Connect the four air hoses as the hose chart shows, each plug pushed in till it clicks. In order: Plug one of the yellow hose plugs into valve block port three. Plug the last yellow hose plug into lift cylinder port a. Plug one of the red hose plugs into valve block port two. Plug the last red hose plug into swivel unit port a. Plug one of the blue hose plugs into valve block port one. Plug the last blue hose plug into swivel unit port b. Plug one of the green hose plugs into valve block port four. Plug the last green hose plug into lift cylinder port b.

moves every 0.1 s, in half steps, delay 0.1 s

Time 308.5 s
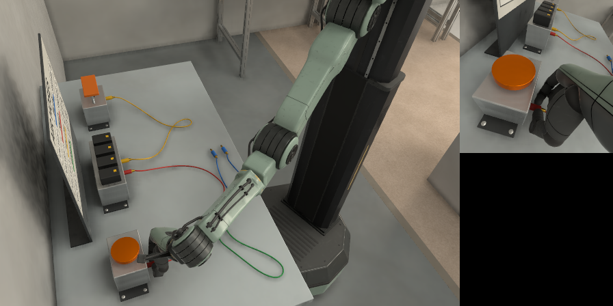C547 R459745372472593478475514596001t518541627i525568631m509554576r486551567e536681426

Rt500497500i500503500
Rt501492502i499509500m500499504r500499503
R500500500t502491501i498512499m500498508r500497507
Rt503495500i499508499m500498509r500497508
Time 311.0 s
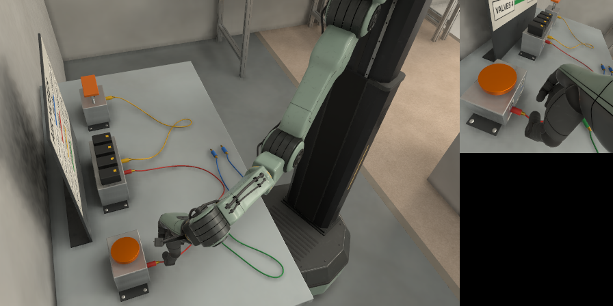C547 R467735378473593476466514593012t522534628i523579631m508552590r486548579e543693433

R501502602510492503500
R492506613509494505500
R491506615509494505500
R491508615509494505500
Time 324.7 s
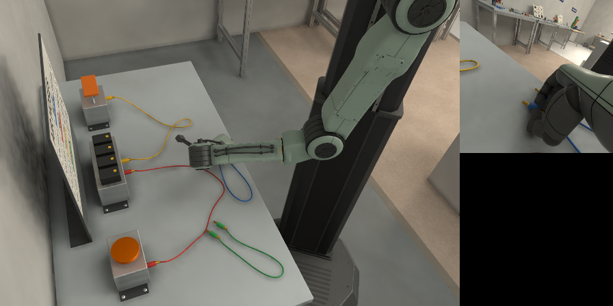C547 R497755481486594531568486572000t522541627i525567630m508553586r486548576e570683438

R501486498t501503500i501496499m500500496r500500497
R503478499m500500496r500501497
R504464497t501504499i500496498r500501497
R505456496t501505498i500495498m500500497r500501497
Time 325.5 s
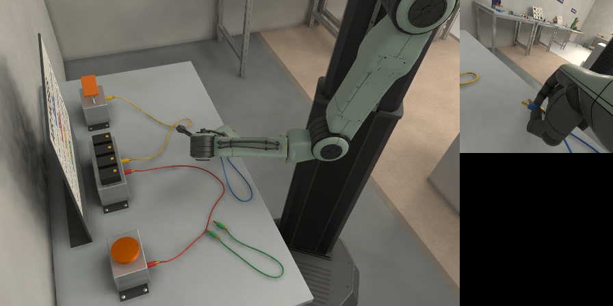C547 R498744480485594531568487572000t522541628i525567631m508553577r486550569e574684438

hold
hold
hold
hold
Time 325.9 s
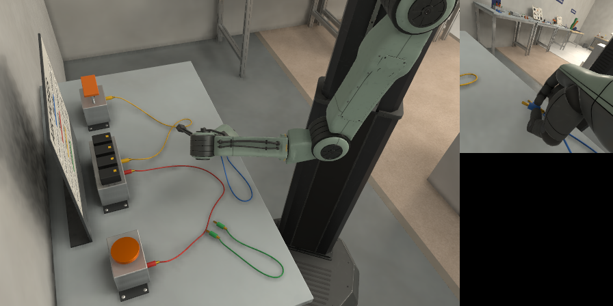C547 R498743480486594532568486572000t522541628i525567631m508554576r486552568e574684438

hold
R499500502
hold
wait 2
R489496490499492502500
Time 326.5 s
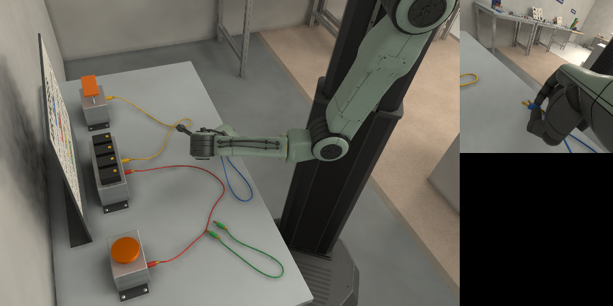C547 R498743480486594532568486572000t522541628i525567631m508554576r486552568e573684438

R478492482499482502500
R463486471496468503500
R448482461494458503500
R440486455494454503500t502506497
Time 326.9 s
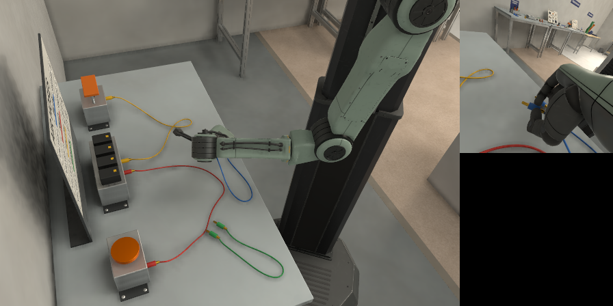C547 R491741475479594526554489583000t522541628i525567631m508554576r486552568e575684437

R438492454494452503500t502507497i501493497
R437500456494450503500t502508496i501492496
R437506456494450503500t502509496i502491495
R435506457492450503500t502511495
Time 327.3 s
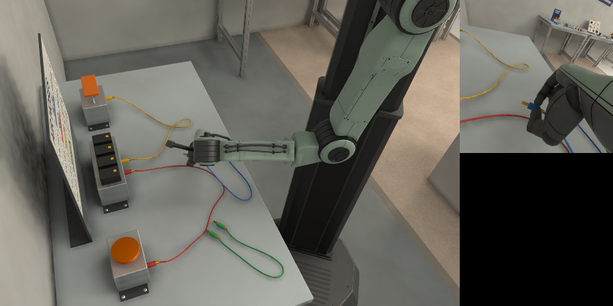C547 R477740464470595512521494598000t522541628i525567631m508554576r486552568e577685436

R435506457492452503500t502512495i502490494
R432508457493452501500
R432510457493454501500
R430512456493464501500
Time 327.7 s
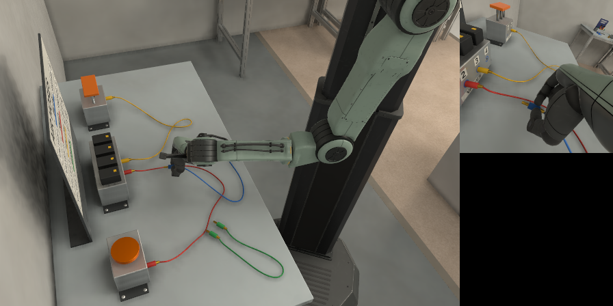C547 R462742453469595496484499599000t522542629i525567631m508554576r486552568e575684436

R429514458496476500500
R434512463497484501500
R443510470497492501500
R460506481
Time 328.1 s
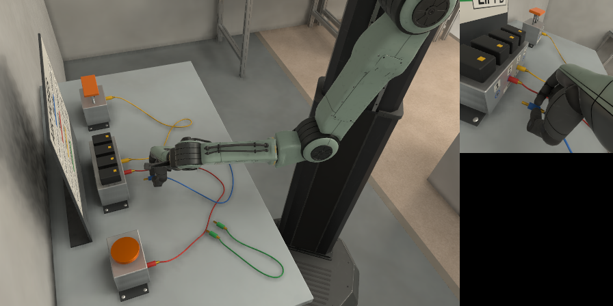C547 R448745444471595489467501595000t522542629i525567631m508554576r486552568e565682434

R477500492
R492498498
Rt502508496i501492496
Rt502505497i501495497m500501499
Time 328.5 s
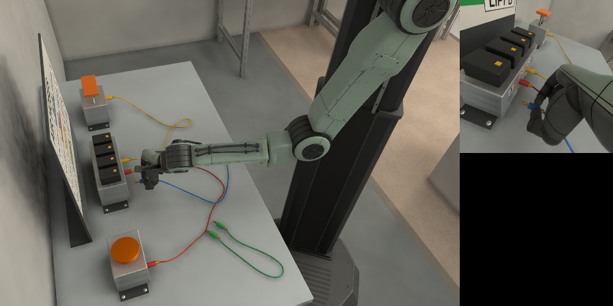C547 R443745442471595488467502594000t522542629i524567631m508554576r486552568e558680433

hold
R498502499
R491502495500498500500
R483500493
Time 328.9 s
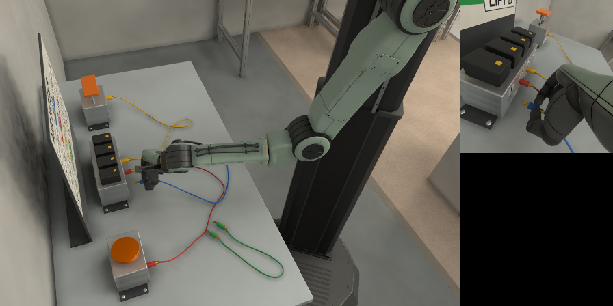C547 R443745442471595488467502594001t523541628i525567631m508555575r486552568e558680433

R478500491501500498500
R474500489
R480500492
R485498494
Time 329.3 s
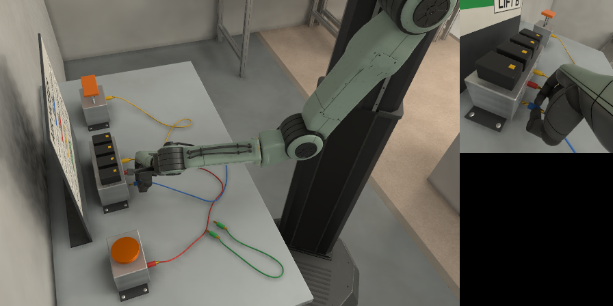C547 R438746440471595488467502594001t523541628i525567631m508555575r486552568e553678432

R490498497
R492498498
hold
Rt501507497i501494497
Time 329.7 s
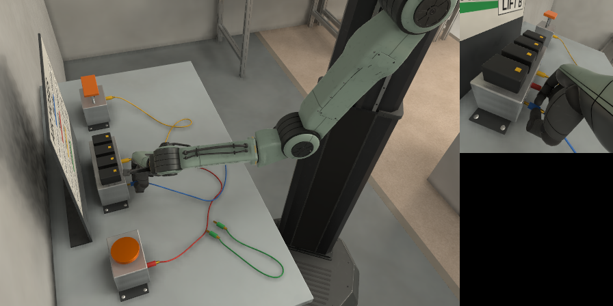C547 R436745439472595488467502594001t523541628i525567631m508555575r486552568e550676431

Rt501508497i501493496
Rt501509497i501492496
Rt502510496i502491495
Rt502511495i502490494
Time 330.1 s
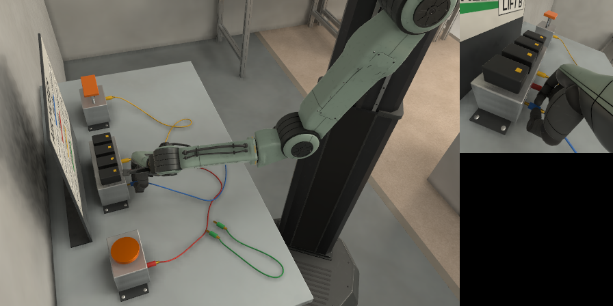C547 R436745439471595488467502594000t523542628i524567631m508555575r486552568e550676431

Rt502513493i502487492m500499501
R494500499500508500500t503519489i504482488
R491500500500514500500t503520489i504481488
R486500497500510500500t504521489i505480488
R480500494500506500500i504480487
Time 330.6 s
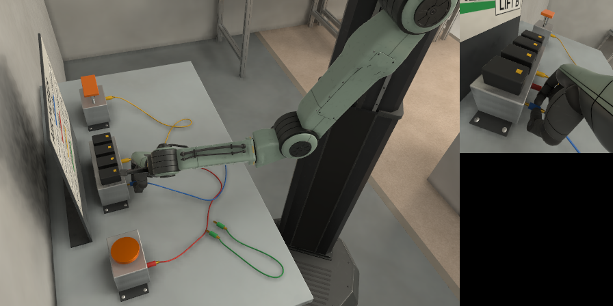C547 R436745439471595489472502596000t522542628i524567631m508554576r486552568e548675430

R478498495
R472498492
R471500491
R475500491
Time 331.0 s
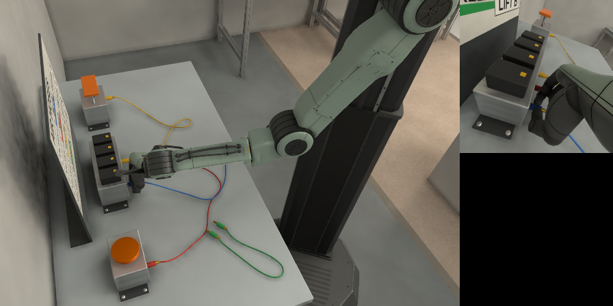C547 R433745438471595490474502597000t520542628i525567632m508554576r486552568e544673430

R477500492t506520490
hold
R479500493
hold
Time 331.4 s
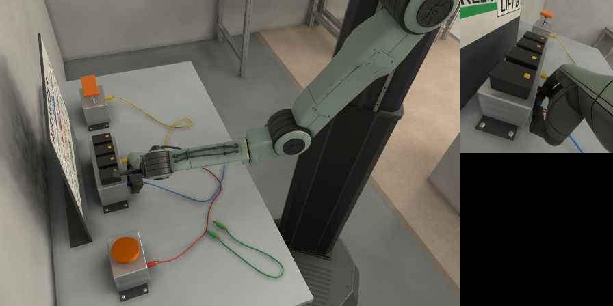C547 R433745438471595490474502597000t518543628i525567632m508554576r486552568e543672429

R482500495
R492500498
R504500502t505515493i503484490
R504502502t502505498i501494497
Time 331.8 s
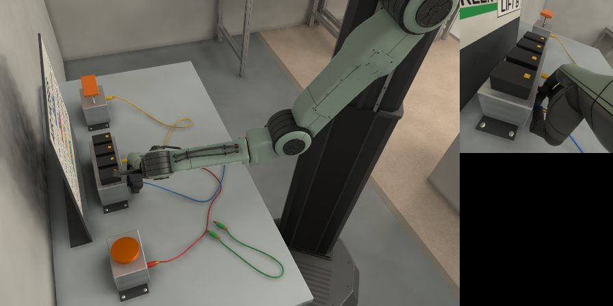C547 R433745438470595490474502597000t518543628i525567632m508554576r486552568e544673429

R504502502t499500499i501500500
Rt499499499i501501500
hold
Rt499499500i499501500
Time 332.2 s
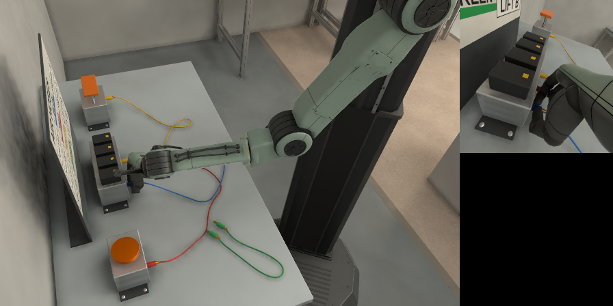C547 R433745438470595490474502597000t519541628i525568632m508554576r486552568e545674430

Rt499497500i499503500
Rt501492501i499509499m500499504r500498503
Rt503488502i498513498m500499508r500497507
Rt503493501i498509499m500498509r500497508
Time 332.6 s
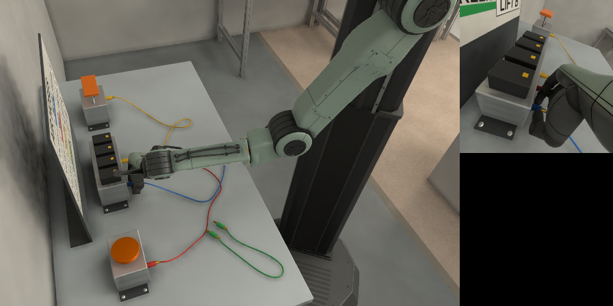C547 R433746438471595490474502597005t518538628i525571632m508553577r486551568e545674430

Rt502499500i498508500m500500507r500498507
Rt502503500m500500505r500500505
Rm500501504r500500504
R498500504i499505502
